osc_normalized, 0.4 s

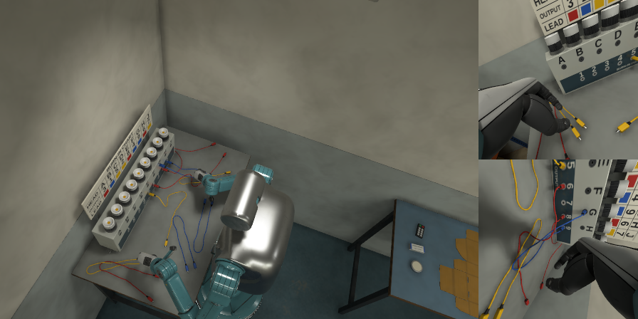R 338 -338 135, -13 -75 -65, 99 -8 -11, 13, tips 15 27 124, 15 67 125, 6 44 74. L 416 186 136, 9 -31 -94, -99 -15 -5, 12, tips 15 -28 124, 15 -66 125, 6 -44 74. Base. Camera 76 561 1726, 6 -55 -83, -94 -31 14

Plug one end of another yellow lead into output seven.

[-0.222, -0.343, -0.054, -0.036, -0.074, -0.628, 0.73, 0.000, 0.000, 0.000, 0.000, 0.000, 0.000, 0.000, 0.000, 0.000, 0.000, 0.000, 0.000, 0.000, 0.000, 0.000, 0.75, 0.000, 0.000, 0.000, 0.000, 0.000, 0.000, 0.000, 0.000, 0.000, 0.000, 0.000, 0.000]
